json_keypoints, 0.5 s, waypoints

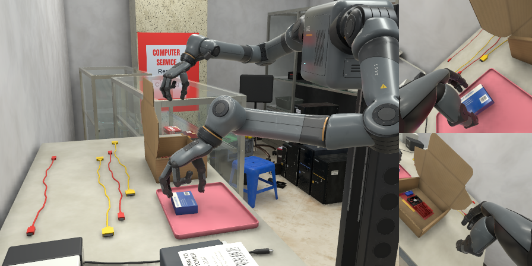R 570 -238 213, 0 1 -100, 91 42 0, 36, tips 17 21 124, 26 73 125, 6 72 125, -13 40 67. L 534 285 55, -1 0 -100, -98 -18 1, 66, tips 17 -5 124, 27 -88 125, 6 -88 125, -13 -41 67. Base. Camera 528 1137 419, -3 -97 -25, -100 4 0
{"right": {"points": [569.9, -238.4, 333.0, 545.0, -249.4, 212.9, 595.4, -226.2, 213.1], "thumb": [17.0, 20.6, 123.7], "index": [25.9, 72.9, 124.8], "middle": [5.6, 72.4, 124.5], "ring": [-13.1, 40.3, 66.6]}, "left": {"points": [535.5, 285.4, 175.2, 491.6, 277.9, 55.8, 576.0, 292.9, 54.7], "thumb": [16.9, -5.4, 124.0], "index": [27.3, -87.5, 124.9], "middle": [5.6, -87.7, 124.9], "ring": [-13.1, -40.6, 66.5]}, "base": [0.0, 0.0, 0.000]}

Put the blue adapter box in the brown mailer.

{"right": {"points": [570.1, -238.6, 332.9, 545.3, -249.4, 212.8, 595.4, -226.4, 213.1], "thumb": [17.2, 21.3, 124.1], "index": [25.6, 72.3, 124.9], "middle": [5.6, 72.6, 124.6], "ring": [-13.1, 40.3, 66.7]}, "left": {"points": [536.0, 285.9, 141.8, 492.4, 278.4, 22.3, 577.0, 293.5, 21.4], "thumb": [17.4, -5.5, 124.0], "index": [27.6, -88.0, 124.9], "middle": [5.6, -87.9, 124.9], "ring": [-13.4, -40.7, 66.0]}, "base": [0.1, 0.0, 0.000]}
